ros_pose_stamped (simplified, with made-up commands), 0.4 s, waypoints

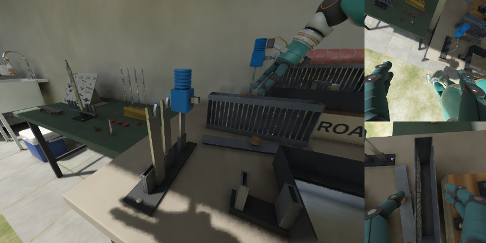R 651 -271 979, 22 46 -86, 90 -43 0, 82, tips 0 -50 145, 12 49 147, -12 49 147. L 290 349 1264, 39 -19 -90, -15 -98 14, 126, tips 0 75 145, 12 -74 147, -12 -74 147. Base. Head 0 24. Camera 200 0 1055, 91 0 -41, 0 -100 0
right_pose: {position: {x: 0.6507, y: -0.2711, z: 0.9789}, orientation: {x: -0.815, y: -0.515, z: -0.222, w: 0.143}}
right_gripper: {position: 0.0825}
right_thumb: {thumb_x: 0.0000, thumb_y: -0.0503, thumb_z: 0.1454}
right_index: {index_x: 0.0115, index_y: 0.0493, index_z: 0.1470}
right_middle: {middle_x: -0.0115, middle_y: 0.0493, middle_z: 0.1470}
left_pose: {position: {x: 0.2899, y: 0.3488, z: 1.2640}, orientation: {x: 0.973, y: -0.057, z: 0.207, w: 0.083}}
left_gripper: {position: 0.1261}
left_thumb: {thumb_x: 0.0000, thumb_y: 0.0751, thumb_z: 0.1454}
left_index: {index_x: 0.0115, index_y: -0.0741, index_z: 0.1465}
left_middle: {middle_x: -0.0115, middle_y: -0.0741, middle_z: 0.1465}
base: {forward: 0.0000, left: 0.0000, turn_left: 0.000}
head: {pan: -0.001, tilt: 0.419}

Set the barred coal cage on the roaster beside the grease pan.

right_pose: {position: {x: 0.6484, y: -0.2726, z: 0.9352}, orientation: {x: -0.815, y: -0.515, z: -0.222, w: 0.144}}
right_gripper: {position: 0.0694}
right_thumb: {thumb_x: 0.0000, thumb_y: -0.0407, thumb_z: 0.1454}
right_index: {index_x: 0.0115, index_y: 0.0433, index_z: 0.1470}
right_middle: {middle_x: -0.0115, middle_y: 0.0433, middle_z: 0.1469}
base: {forward: 0.0000, left: 0.0001, turn_left: 0.000}
head: {pan: 0.000, tilt: 0.417}
